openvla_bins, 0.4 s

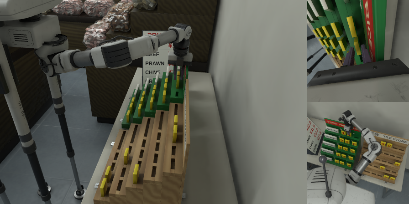R 123 -124 1157, -2 84 54, 99 8 -8, 22. Base. Camera 783, 3 -84 -54

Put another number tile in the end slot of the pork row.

112 117 104 128 128 128 51 128 128 128
